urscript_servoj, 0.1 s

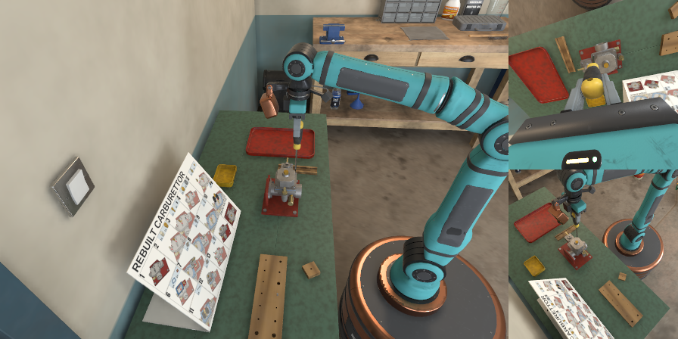R joints -4 -6 89 0 98 -11, 576 33 290, 0 0 -100, -26 97 0, 31. Camera 338 846 871, 33 -67 -66, -91 -41 -4
servoj([-0.0642, -0.1134, 1.5478, -0.0026, 1.7082, -0.1979])
rq_move(183)

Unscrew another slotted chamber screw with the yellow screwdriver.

servoj([-0.0635, -0.1129, 1.5499, -0.0017, 1.7066, -0.1992])
rq_move(205)
